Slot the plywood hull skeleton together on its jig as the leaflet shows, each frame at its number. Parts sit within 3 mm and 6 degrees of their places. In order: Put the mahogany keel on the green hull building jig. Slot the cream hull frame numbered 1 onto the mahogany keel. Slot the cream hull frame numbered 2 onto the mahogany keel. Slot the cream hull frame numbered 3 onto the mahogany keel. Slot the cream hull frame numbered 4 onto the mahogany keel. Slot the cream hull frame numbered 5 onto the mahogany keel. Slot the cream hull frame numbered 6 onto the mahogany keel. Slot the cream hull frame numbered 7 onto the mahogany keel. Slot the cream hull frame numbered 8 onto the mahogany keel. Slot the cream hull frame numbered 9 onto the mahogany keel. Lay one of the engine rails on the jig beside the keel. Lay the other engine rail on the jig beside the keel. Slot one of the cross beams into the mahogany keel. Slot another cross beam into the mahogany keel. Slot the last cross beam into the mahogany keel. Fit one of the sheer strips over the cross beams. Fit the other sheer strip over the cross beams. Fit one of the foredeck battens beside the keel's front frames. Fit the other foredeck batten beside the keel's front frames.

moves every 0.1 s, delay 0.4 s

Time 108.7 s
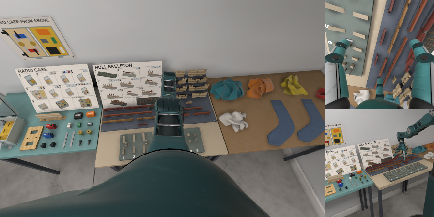C558 R504692362500600500515500599148t500416653i573542653m427542653e505609318

hold
R500500501501493500500t500506500i495497500m505497500
R501500503501483499500t500512500i490494500m510494500
R501498504501472498500t500511500i490494500m510494500
R501494507501462498500t500509500i491495500m509495500
R501492508499457498500t500506500i491495500m509495500
R501488509498455498500t500505500i491495500m509495500
R500485510497455499500t500505500i491495500m509495500
R499486509496455499500t500507500i491495500m509495500
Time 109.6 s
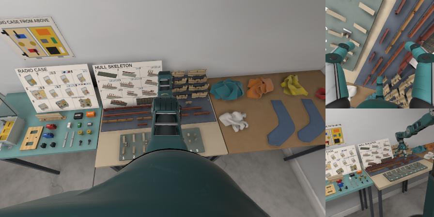C558 R505691364501600502476498597126t500429653i561535653m439535653e502609318

R499487510497455499500t500508500i491495500m509495500
R498488511499455499500t500508500i490494500m510494500
R499488509501457500500t500508500i490494500m510494500
R499488506504460500500t500508500i490494500m510494500
R500488503505468499500t500508500i489494500m511494500
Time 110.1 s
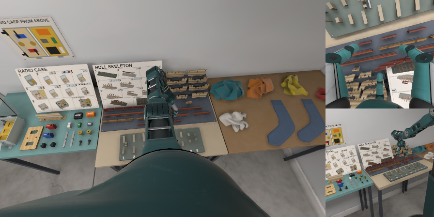C558 R505684369503600498412503547098t500439653i548528653m452528653e495614314

R500489502504478499500t500509500i489494500m511494500
R500492502503488500500t500512500i489494500m511494500
Rt500512500i489493500m511493500
R500500500500499500500t500513500i489494500m511494500
Rt500513499i494497499m506497499
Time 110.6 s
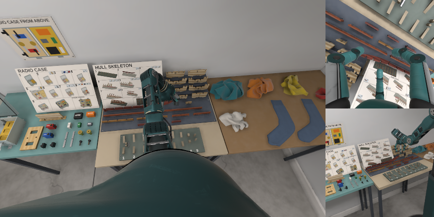C558 R504677373503600505401504484066t500452653i533519653m467519653e495627302

Rt500513499i496497499m505497499
Rt500502499i497498499m503498499
Rt500507497i487493495m513493495
Rt500503500i499500500m501500500
Rt500502501 B500500499
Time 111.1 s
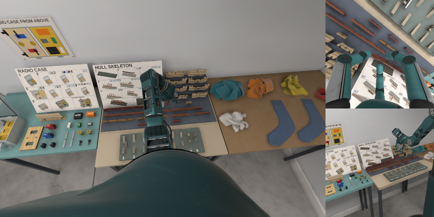C558 R505676373503600507402504480033t500472652i520512652m480512652e496628301

Rt500501502 B500500493
Rt500501499i498499499m502499499 B500500484
R500500500t500510496i487492494m513493494 B500500473
R501500500t500500501i501500500m499500500 B500500463
R502500500t500504500i497498499m503498499 B500500453
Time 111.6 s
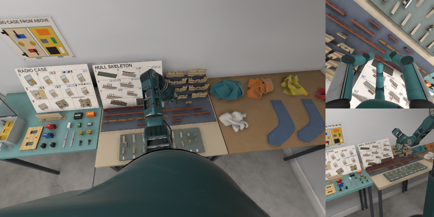C558 R505676373503600507402504480026t500476652i517510652m483510652e496628301

Rt500497503i508505504m492505504 B500500445
Rt500499501 B500500438
R501500500500501500500i505503502 B500500432
B500500427
B500500423
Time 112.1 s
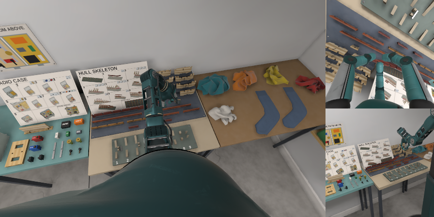C558 R505676373503600507402504480016t500481652i513508650m487508650e496628301

B500500420
B500500419
B500500419
B500500421
B500500424
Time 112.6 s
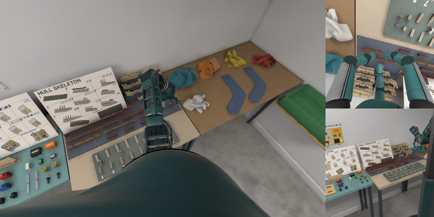C558 R505676373503600506402504481025t500479653i518510652m482510653e496627301

B500500428
B500500433
B500500439
B500500447
B500500456
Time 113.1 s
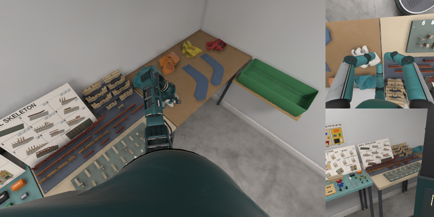C558 R505676373503600506402504481025t500479653i518510652m482510653e496627301

R499500499 B500500466
B500500475
R498500500 B500500485
R498500501500499500500
B501500505
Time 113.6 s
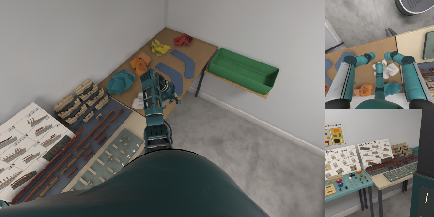C558 R505676373503600507402504481025t500479653i518510652m482510653e495627301

B502500513
R500500500 B504500522
R499500500 B505500529
B507500536
B508500542
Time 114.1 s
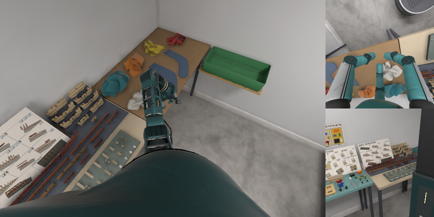C558 R504676373502600507402504480025t500479653i518510652m482510653e495627301

B509500549
B510501556
R499500500 B512501561
B513501566
B513501570
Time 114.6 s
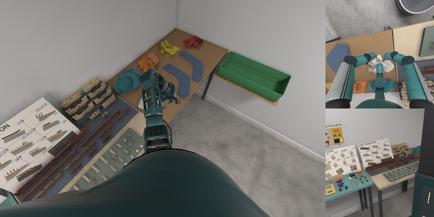C558 R504676373502600507402504480025t500479653i518510652m482510653e495627301

B513501574
B514501578
B515501581
R499500500 B516501583
B516501584
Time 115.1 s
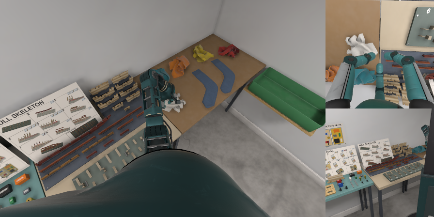C558 R504676373502600506402504480025t500479653i518510652m482510653e495627301

B516501585
B516501584
B516501583
B515501582
B514501580
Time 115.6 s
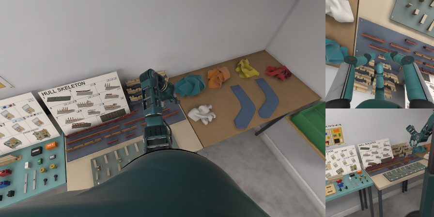C558 R504676373502600506402504480025t500479653i518510652m482510653e495627301

B514501577
B514501573
B513501569
B512501564
B511501558
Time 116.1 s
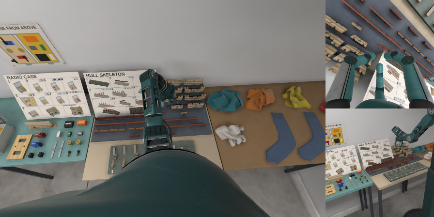C558 R504676373503600506402504480025t500479653i518510652m482510653e495627301

B510501551
R501499499 B508501545
B507501538
B506501531
R501500500 B505501524
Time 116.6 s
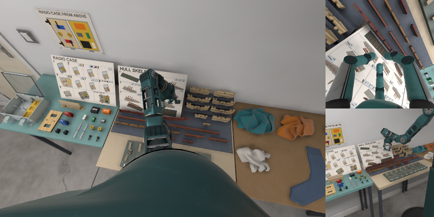C558 R504676373503600506402504480025t500479653i518510652m482510653e495627301

B503501516
R501500500 B502501508
hold
hold
hold
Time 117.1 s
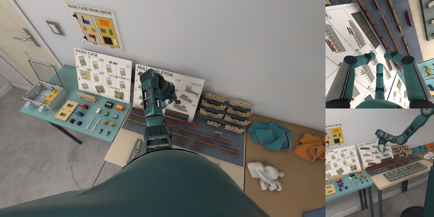C558 R504676373503600506402504480025t500479653i518510652m482510653e495627301

hold
hold
R500502500 B500500500
R500509500e500509500
R500517500e500518500
R500523500e500523500
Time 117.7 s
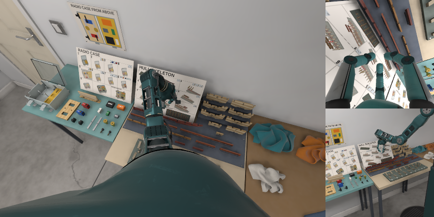C558 R504676373502600507402504480025t500479653i518510652m482510653e496627301

R500523501e500522500
R500520500e500521500
R500512500e500516500
hold
hold
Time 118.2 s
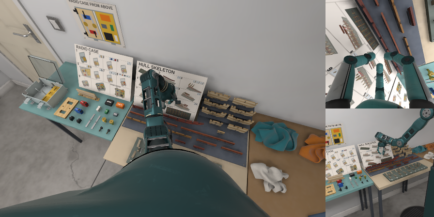C558 R504677373503600506402504480025t500479653i518510652m482510653e495628301

hold
hold
R500512499
R500522497
R500523497500501500500
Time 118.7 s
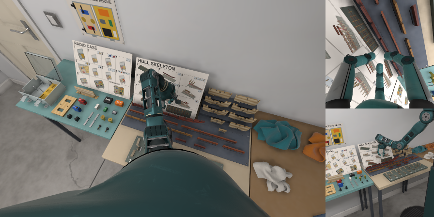C558 R504676373502600507402504480025t500479653i518510652m482510653e495627301

R500518498
R500510498
hold
R500500500
hold
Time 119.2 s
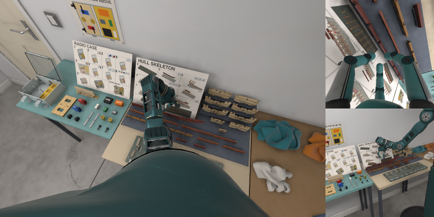C558 R504685372503600506402504481025t500479653i518510652m482510653e496628300

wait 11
R498502501
R496506501500499500500
R496514501
R498521500
R500524500
R500523500
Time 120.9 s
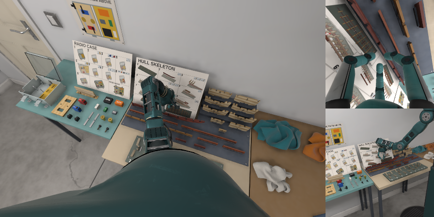C558 R504687372503600507402504481025t500479653i518510652m482510653e495628300

R500519500
R500513500
R500507500
hold
hold
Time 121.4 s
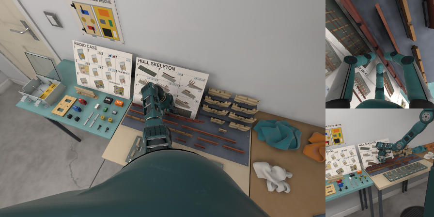C558 R503699372503600506402504480025t500479653i518510652m482510653e495627301

hold
Rt500503500i498499500m503498500
Rt500506500i496498500m505497500
Ri496498500
Rt500506500i496497500m505497500
Rt500506500i495497500m505497500
Rt500506500m505497500
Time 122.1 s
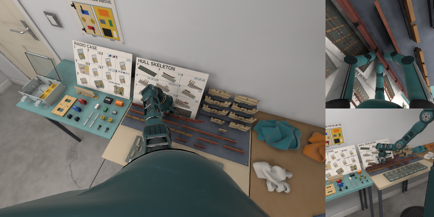C558 R503700372503600507402504480023t500480653i517510653m483510653e495627302

Rt500506500m505497500
Rt500506499i500500499m506497499
Rt500504499i497499499m504498499
Rt500506496i490494495m507496495
Rt500510494i483490491m513492491
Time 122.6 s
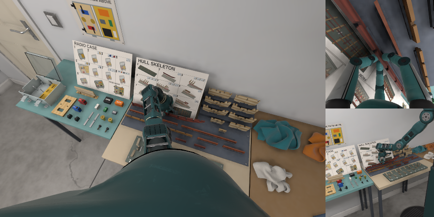C558 R503700372503600507402504480008t500489653i513507653m490506653e495627302

Rt500514491i479488487m517490487
Rt500513492
hold
Rm516491489
hold
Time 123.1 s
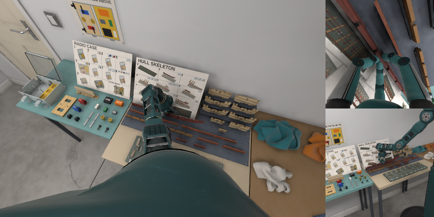C558 R503700372503600506402504480003t500493652i512507653m494504652e495627302

hold
hold
hold
R500499501
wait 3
R500494501
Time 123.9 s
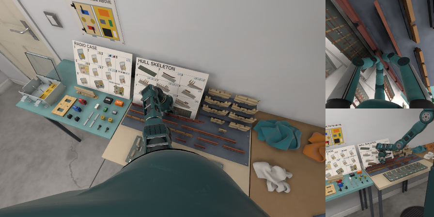C558 R503700372503600506402504480002t500493652i512507653m494503651e495627302

R501488500
R501485497
R501484493
R502485483499500501500
R504485471498500501500
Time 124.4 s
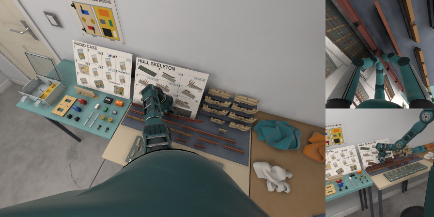C558 R503698372503600507402504480002t500493652i512507653m494503651e495627301

R506486459498500501500
R507488451498500501500
R507490446497500501500
R508492444496500500500
R508495442496500500500
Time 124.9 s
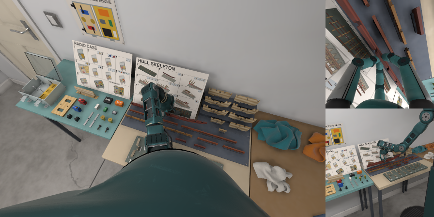C558 R505690363502600506402503480002t500493651i512507653m494503651e497636289

R508497442497500501500
R508498442497500501500
R508500442496500501500
R508503445
R507507451497500501500
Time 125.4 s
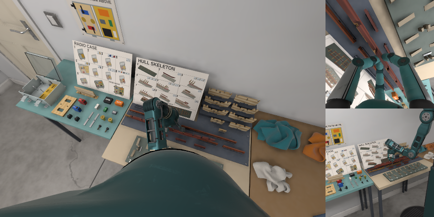C558 R509685334500600501402501480002t500493651i512507653m494503651e501645263

R504510465
R502511479
R501507491499500500500
R501503498
hold
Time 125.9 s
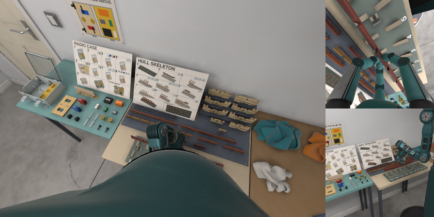C558 R513687304498600497402498480002t500493651i512507653m494503651e505646239

hold
hold
hold
hold
hold
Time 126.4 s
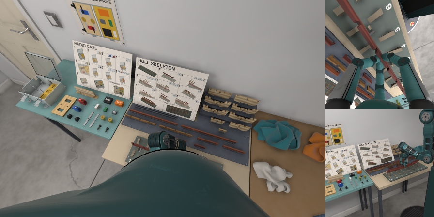C558 R514689301498600496402498480002t500493651i512507653m494503651e505646236

R500503500
R500506499
R500508499500500499500
R500508499
R500507500
R500507500
R500507500
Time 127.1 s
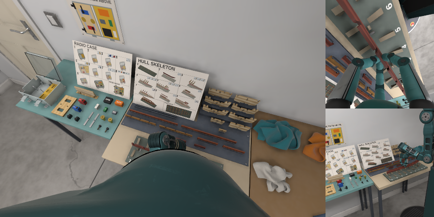C558 R514692301499600496402498480002t500493651i512507653m494503651e505646236

R500508500
R500508500
R500507500
R500506500
R500504500
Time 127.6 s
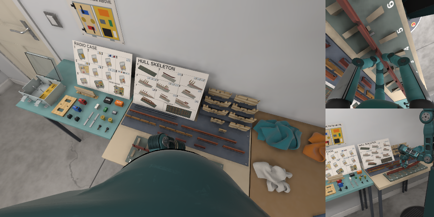C558 R514696301499600496402499480002t500493651i512507653m494503651e505646235

hold
hold
hold
hold
hold
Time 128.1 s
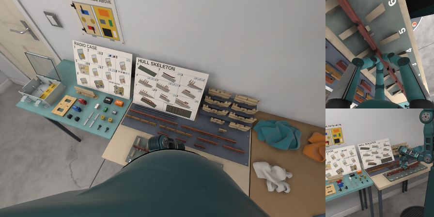C558 R514698301499600496402498480002t500493651i512507653m494503651e505646235

R500501499
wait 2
Rt500512493i481489488
Rt500507496i486492492m510494493
Rt500496499i496498497m499501498
Rt500489501i503502499m491505501
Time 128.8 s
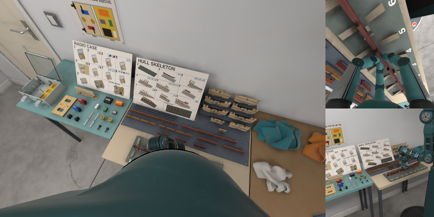C558 R514698301499600496402499480002t500494651i512507653m494503651e505646235

Rt500488501i504502499m490506501
Rt500490502m490506502
R500500500t500497500m495503501
Ri501500501m499501501
Rt500501500
hold
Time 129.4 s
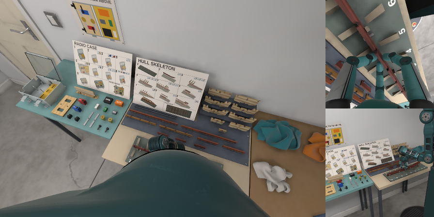C558 R514699301499600496402498480019t500481652i515509652m485509652e505646235

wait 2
R500487500t500498500i502501500m498501500
R500474500t500497500
R500472501t500498500
R500478500
R500487500
hold
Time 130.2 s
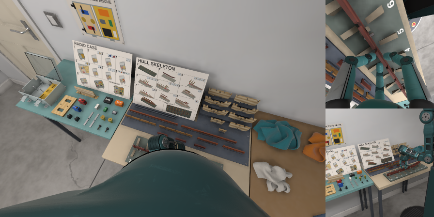C558 R514693301499600496402499480024t500480653i517510653m483510653e505646235

hold
hold
B504500500
B516500500
B532500500
B545500500
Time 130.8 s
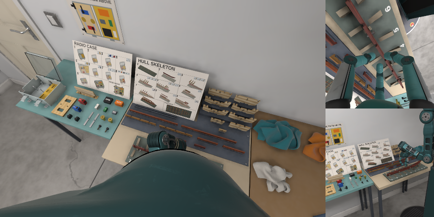C558 R514687301499600496402498480026t500479653i518510653m482511653e505646236

B552500500
B551500500
B542500500
B528500500
hold
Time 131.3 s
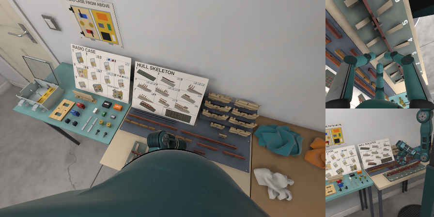C558 R514687301499600496402499480026t500479653i518510653m482511653e506646240

hold
hold
hold
hold
R502500503
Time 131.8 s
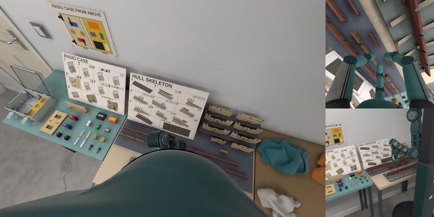C558 R514687300499600496402498480026t500479653i518510653m482511653e505646235

R510492505
R520483508501500500500
R533480515502500499500
R544482522502500499500
R551484526503500499500
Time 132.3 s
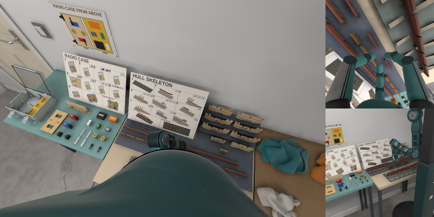C558 R514687301499600496402498480026t500479653i518510653m482511653e504646237

R554486526503500498500
R554487526503500498500
R554488525503501498500
R554489525503500498500
R553490526503500498500
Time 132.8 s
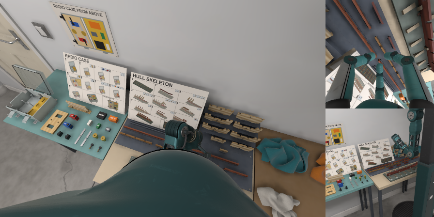C558 R536677312499600500402499480026t500479653i518510653m482511653e505647252

R553491527503500498500
R554491527503500498500
R554492526503500499500
R554493526503500499500
R554493526504500498500
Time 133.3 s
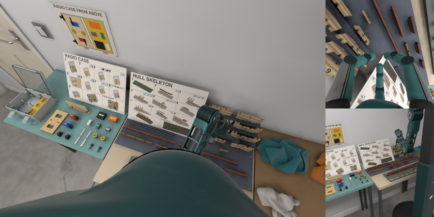C558 R564671326502600504402502481026t500479653i518510653m482511653e518642270

R554494527504500498500
R553496526503500498500
R551498525503500499500
R545501523503500499500
R537503519503500498500
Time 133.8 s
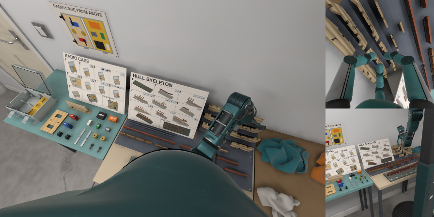C558 R593667340503600510402505481026t500479653i518510653m482511653e536631285

R524506513
R512507508502500499500
R504505504
hold
hold
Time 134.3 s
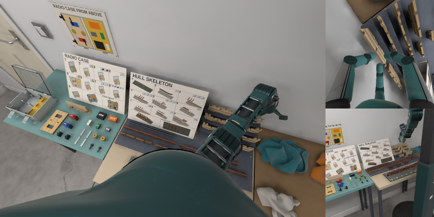C558 R617667352504599513402507480026t500479653i518510653m482511653e551614295

hold
hold
hold
hold
R499508499
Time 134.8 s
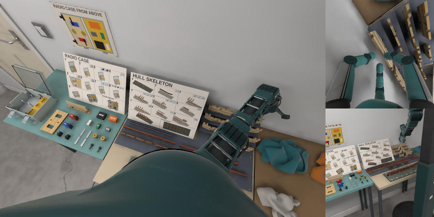C558 R620669353505599515402508481026t500479653i518510653m482511653e552613295

R499514498
R499515498
R500510500
R500506500
hold
hold
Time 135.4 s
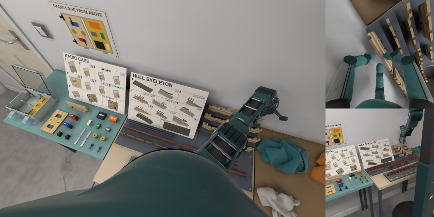C558 R619674353505599514402508480026t500479653i518510653m482511653e552613295

hold
Rt500505500i495497500m505497500
hold
Rt500505500i495497500m505497500
Rt500505500i495497500m506497500
Rt500505500i495497500m505497500
Rt500505500i494497499m506497499
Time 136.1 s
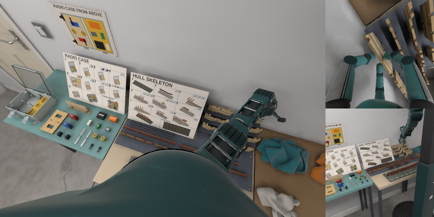C558 R619675353505599515402508481019t500482653i515509653m485509653e552613295

Rt500506500i499499499m506496499
Rt500506500m507496499
Rt500507499
Rt500504497i491495496m506497496
Rt500508494i484491492m511493491
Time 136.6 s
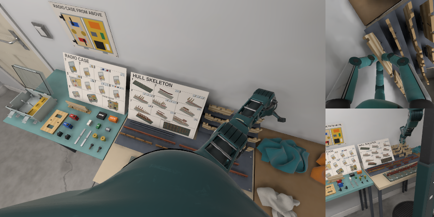C558 R619675353505599515402508481009t500488653i512507654m490506654e552613295

Rt500513491i478487487m517490487
Rm518490487
Ri479488487m517490488
hold
hold
